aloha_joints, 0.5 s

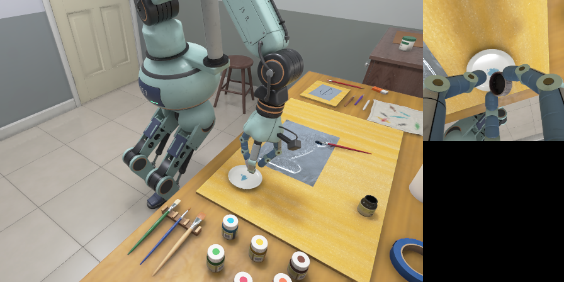R joints -80 51 86 -23 46 135, 84 556 763, 10 -5 -99, 79 -61 11, 28, tips 0 -19 145, 22 9 146, -22 10 146. Torso joints 204. Camera 534 849 1221, -57 -57 -60, -72 70 2
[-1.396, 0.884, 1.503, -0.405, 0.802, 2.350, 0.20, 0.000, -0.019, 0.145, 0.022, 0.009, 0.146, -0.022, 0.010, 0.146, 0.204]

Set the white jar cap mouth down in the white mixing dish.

[-1.459, 1.017, 1.408, -0.618, 1.005, 2.519, 0.10, 0.000, -0.019, 0.144, 0.014, 0.008, 0.143, -0.013, 0.008, 0.143, 0.204]
